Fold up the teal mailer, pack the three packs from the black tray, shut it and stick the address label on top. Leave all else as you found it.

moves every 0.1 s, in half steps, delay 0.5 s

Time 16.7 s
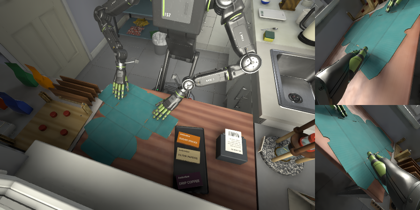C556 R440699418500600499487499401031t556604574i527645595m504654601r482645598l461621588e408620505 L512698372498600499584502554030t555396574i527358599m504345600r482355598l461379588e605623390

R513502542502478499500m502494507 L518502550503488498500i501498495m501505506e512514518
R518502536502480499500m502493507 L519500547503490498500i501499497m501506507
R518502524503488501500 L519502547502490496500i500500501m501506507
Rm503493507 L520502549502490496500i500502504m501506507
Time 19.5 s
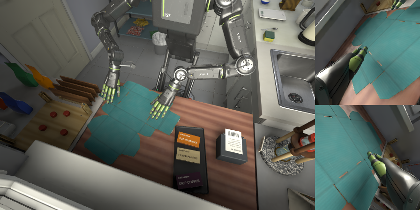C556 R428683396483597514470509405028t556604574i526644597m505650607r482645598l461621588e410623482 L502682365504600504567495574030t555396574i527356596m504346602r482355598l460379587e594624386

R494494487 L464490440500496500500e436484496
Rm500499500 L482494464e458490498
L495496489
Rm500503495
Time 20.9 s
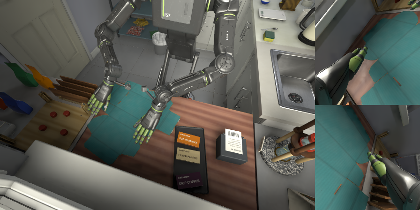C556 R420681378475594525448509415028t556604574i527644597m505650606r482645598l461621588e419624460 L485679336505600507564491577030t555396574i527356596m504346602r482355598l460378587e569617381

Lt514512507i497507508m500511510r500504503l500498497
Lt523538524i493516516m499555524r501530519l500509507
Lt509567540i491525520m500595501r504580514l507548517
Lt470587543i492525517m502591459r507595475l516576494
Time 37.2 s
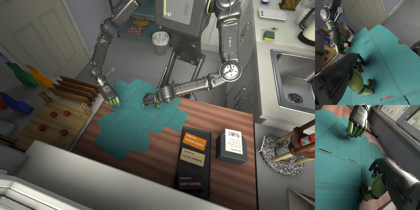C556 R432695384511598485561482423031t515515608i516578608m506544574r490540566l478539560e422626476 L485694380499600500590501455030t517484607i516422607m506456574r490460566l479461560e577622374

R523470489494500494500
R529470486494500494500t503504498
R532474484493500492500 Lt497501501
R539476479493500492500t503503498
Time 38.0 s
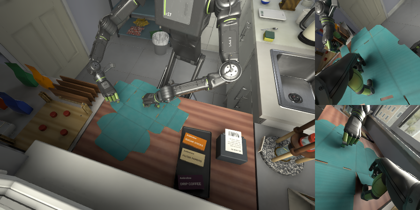C556 R434684382516596479560474424029t515517607i516578608m506544574r490540566l478539560e419624479 L485695380499600499590501455030t516484607i516422607m506456574r490460566l479461560e577623374

R557518467t502494502
R554534469t501494501 Lt498502501
R546538471497500499500
R534544478t499498500
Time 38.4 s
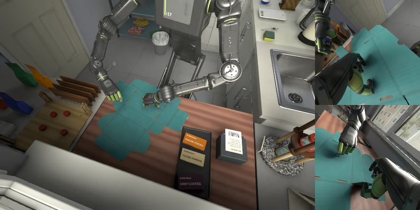C556 R443678377521594473558466426024t517521605i516578608m506544574r490540566l478539560e420625478 L486695380499600500590501456029t515483607i516422607m506456574r490460566l479461560e577623374

R523544484 Lt498503501
R513536490t498498500
R505522497t498499500
R501492502501500502500
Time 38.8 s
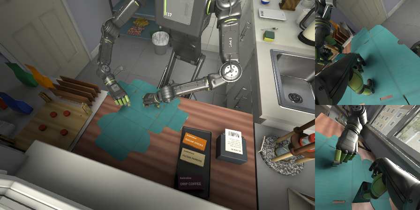C556 R454683370523593471558463427029t518516607i516578608m506544574r490540566l478539560e427629471 L486695380499600500590501455029t516484607i516422607m506456574r490460566l479461560e577623374

R499468510505500504500e468472509
R498438520506500503500e448454519
R498430536507498505500t500501499
R500450560507496505500
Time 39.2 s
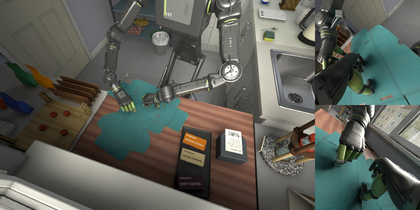C556 R459691367523593470557462427031t517515607i516578608m506544574r490540566l478539560e432633468 L485695380499600500589501455030t516484607i516422607m506456574r490460566l479461560e576623374

R499476582507492505500t500501500
R497496594506490503500
R497506597506490503500
R497508597505490504500e475478572
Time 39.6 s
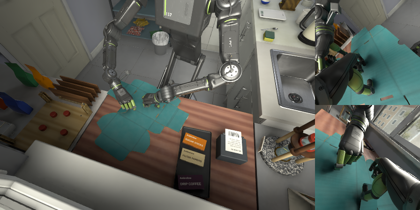C556 R459682371520594474559467426031t516515607i516578608m506544574r490540566l478539560e422625473 L485694380499600500590501455030t516484607i516422607m506456574r490460566l479461560e577623374

R497506594505490504500
R497506594506492503500
R497510594506492503500 Lt497502501
R494516589506490503500
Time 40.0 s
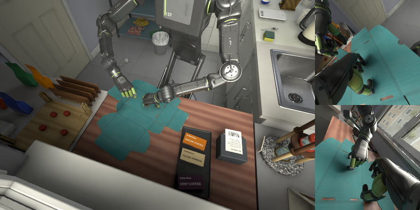C556 R458678392517596480565473428030t516516607i516578608m506544574r490540566l478539560e415620488 L485694380499600500590501455030t516484607i516422607m506456574r490460566l479461560e576623374

R494528580505490504500
R494550552
R491568524503498501500
R495564503
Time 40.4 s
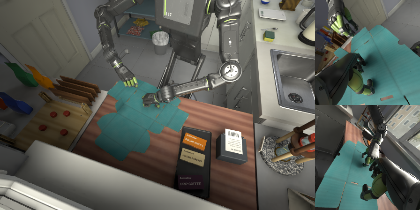C556 R457679410515597484569477431030t516516607i516578608m506544574r490540566l478539560e411615504 L485694380499600500590501455030t516484607i516422607m506456574r490460566l479461560e576623374

R501546495
R512524488 Lt498502501
R518506487e500504484
R513500490e497498488
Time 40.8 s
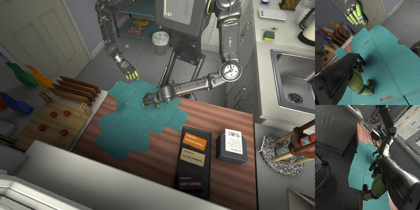C556 R456688426514598486573480435030t516516607i516578608m506544574r490540566l478539560e412615511 L486694380499600499590501455030t515484607i516422607m506456574r490460566l479461560e577623374

hold
Rt501502499 Lt498501501
hold
Rt501503499
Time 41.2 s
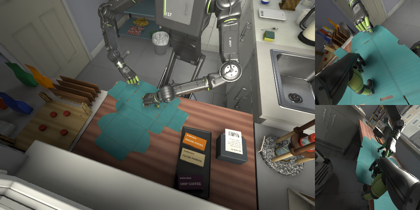C556 R457696425514598487573481435030t516516607i516578608m506544574r490540566l478539560e414619509 L485694380499600499590501455030t516484607i516422607m506456574r490460566l479461560e577623374

R507498491
R508496490
R510492489499500498500t500503499 Lt499501501
R512486488
R512482488498500497500
R513478490497500495500t499505498 Lt498501501
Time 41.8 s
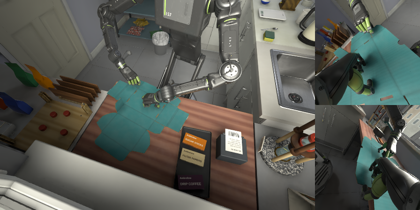C556 R457696424514598487573481435031t516515607i516578608m506544574r490540566l478539560e414619508 L485695380499600499590501455030t516484607i516422607m506456574r490460566l479461560e577623374

R513476490497500495500
R515474489497500495500
R515472486494500494500
R519472484494500494500t499505498
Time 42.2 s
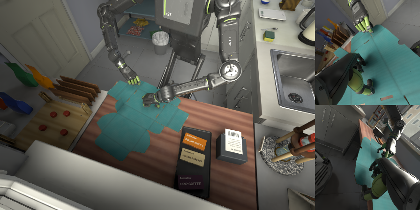C556 R458694424514598487573480435032t517514608i516578608m506544574r490540566l478539560e413618508 L485695380499600499590501455030t516484607i516422607m506456574r490460566l479461560e577623374

R522472482496500493500t499505498 Lt499501501
R526472480495500491500
R532474476493500492500 Lt500501501
R538476473492500491500
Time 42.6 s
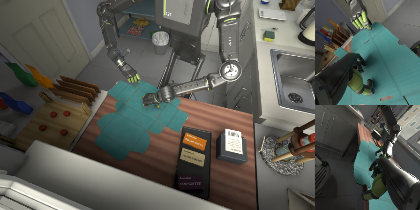C556 R459689423517597484573477435030t516515607i516578608m506544574r490540566l478539560e413617510 L486695380499600499590501455030t515484607i516422607m506456574r490460566l479461560e577623374

R539480472492500491500t500500499
R544482472492500491500t500499500 Lt500502501
R549494469493500492500t500498501e507518468 Li500501500
R552508467t500497501 Lt500503501
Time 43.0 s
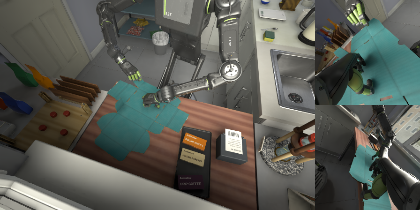C556 R463683421521596480572471437026t516520606i516578608m506544574r490540566l478539560e412616510 L486695380499600499590501455029t515484607i516422607m506456574r490460566l479461560e577623374

R550524466499500498500 Lt499503501
R545536469t500498501
R533544478t500498500
R521544485
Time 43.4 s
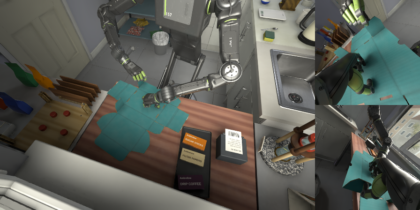C556 R473680414527593475570463438026t515519606i516578608m506544574r490540566l478539560e414620505 L486695379499600499590501455029t516483607i516422607m506456574r490460566l479461560e577623374

R511538491
R504524495t501499500 Lt499503502
R498492497501500502500
R491466496505500504500
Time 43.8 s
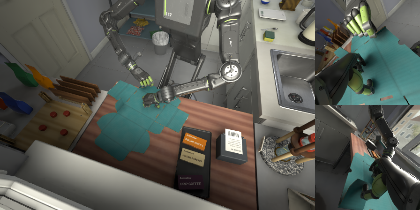C556 R483686408528593475569462439029t515517607i516578608m506544574r490540566l478539560e418627496 L486695379499600499589501455029t516484607i516423607m506456574r490460566l479461560e577623374

R478440494506500506500t500499500
R465430500507500508500e465446500
R443450510506502506500 Lt499502501
R421476519506504506500t500501500
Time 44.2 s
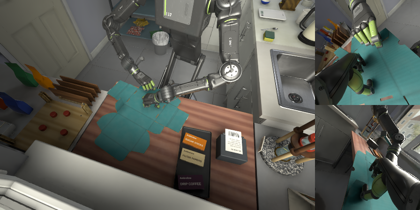C556 R484691407527593476570463438029t516516607i516578608m506544574r490540566l478539560e420629495 L485694380499600499589501455030t515484607i516423607m506456574r490460566l479461560e576623374

R408496526506504506500
R407504527505504504500
R408508529505506504500
R407506527505506504500
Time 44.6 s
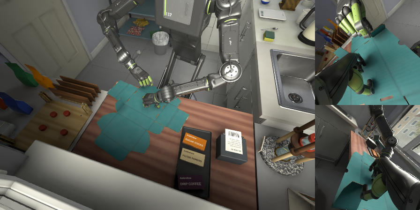C556 R476678408522595479571470436030t516515607i516578608m506544574r490540566l478539560e413619496 L485694379499600499589501455030t516484607i516423607m506456574r490460566l479461560e576623374

R407506527505504504500
R407508527505504504500e494480522 Lt498502501
R411516527506504506500
R419528524505504504500
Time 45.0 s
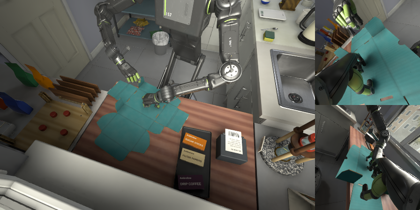C556 R453679415517597482569475432029t516516607i516578608m506544574r490540566l478539560e411614506 L485694379499600499589501455030t516484607i516423607m506456574r490460566l479461560e577623374

R445550516504502502500 Lt498501501
R470568508
R491564501501500502500
R502546496
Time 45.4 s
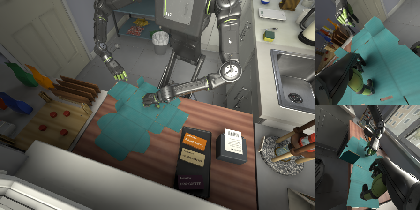C556 R434681421514598485568480430029t516516607i516578608m506544574r490540566l478539560e410610512 L485694380499600499590501455030t515484607i516423607m506456574r490460566l479461560e577623374

R513524490
R518508487
R517504490 Lt498502502
hold
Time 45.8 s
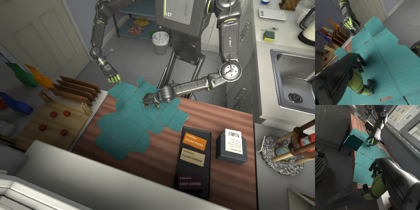C556 R428693423514598486568480429029t516516607i516578608m506544574r490540566l478539560e412616510 L486695380499600499590501455029t515484607i516423607m506456574r490460566l479461560e577623374

hold
Rt501500500
hold
R511504496
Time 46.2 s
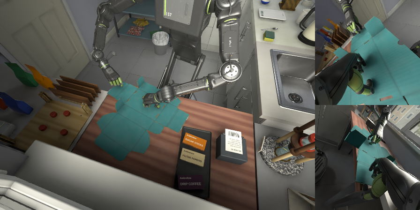C556 R430695422512598486568481429030t515516607i516578608m506544574r490540566l478539560e413617509 L486695380499600499590501455029t515484607i516423607m506456574r490460566l479461560e577623374

R513502495499502498500
R513498495t501501499
R513492495500500496500t502502499 L504526502
R513484495497500495500
R515478494497500495500t503503499 Lt498501502
R518474492496500493500t503504498
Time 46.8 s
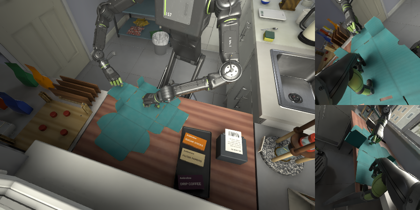C556 R430695422512598486568482429031t515515607i516578608m506544574r490540566l478539560e413617509 L486695380499600499590501455029t515484607i516423607m506456574r490460566l479461560e577623374

R520474491496500493500e495488503
R518482492t504505498e496492500
Rt504505498 Le496508505
Rt504505498
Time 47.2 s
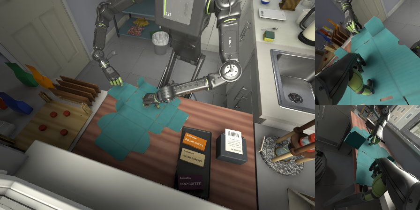C556 R430693422513598484567480429031t514514608i516578608m506544574r490540566l478539560e412616510 L485695380499600499590501455030t515484607i516423607m506456574r490460566l479461560e577623374

Rt504505497
R518498492
R523488489497500495500
R529476486496500493500t504504498
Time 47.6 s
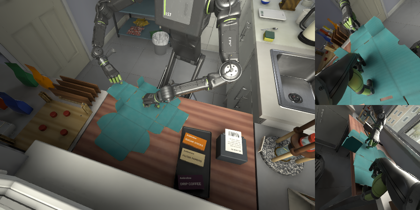C556 R431689421515597483567477429031t515515608i516578608m506544574r490540566l478539560e412614511 L486695380499600499590501456029t515484607i516423607m506456574r490460566l479461560e577622374

R537472483495500491500
R540472481492500491500t504503498
R543476479492500491500
R537484483494500490500t503500499
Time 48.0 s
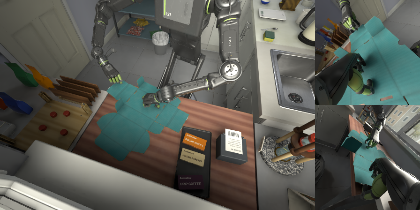C556 R431688421515597483567477429029t515516607i516578608m506544574r490540566l478539560e412614511 L486695380499600499590500456029t515484607i516423607m506456574r490460566l479461560e577622374

R493510509494500490500t503498500
R450538537492500491500t503496501
R449564535492500491500t502496501
R471570514494500494500t498497501e519538489
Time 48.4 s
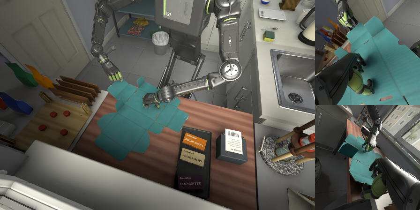C556 R436680418519595477565470430025t517521605i516578608m506544574r490540566l478539560e411613512 L486695380499600499590501456029t515484607i516423607m506456574r490460566l479461560e577622374

R508546490496500498500t497498501e513528483 Lt498503502
R534512475496500498500e507516489
R540474474489500490500t498499500e504506502
R532446479484500484500 Lt498502502
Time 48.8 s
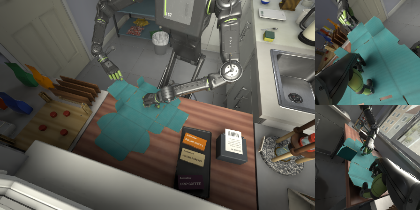C556 R430686423526593472563462432027t519518606i516578608m506544574r490540566l478539560e414617515 L486695379499600499590501456028t515483607i516423607m506456574r490460566l479461560e577622374

R533430481483500482500
R540424474484500484500
R547424461490496492500e501502497
R550430450499494498500e493496476
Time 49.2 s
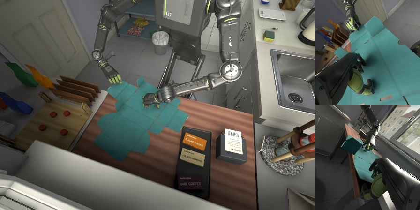C556 R434692420529591469562458434029t517516607i516578608m506544574r490540566l478539560e416622512 L486695379499600499590501456029t515484607i516423607m506456574r490460566l479461560e576622374

R558442436509494507500t500501500e483484452
R566458431515494514500e479476429
R570476429517492518500e483478412 Lt498502503
R566492431518494519500e490480404
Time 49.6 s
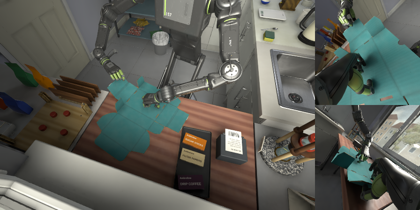C556 R442676415539582459556443440030t516516607i516578608m506544574r490540566l478539560e416621514 L486695380499600499590501455029t515484607i516423607m506456574r490460566l479461560e576622374

R559506438518494519500e499482403
R546508448516494516500e505484414
R527488468513496514500
R514464485510496513500
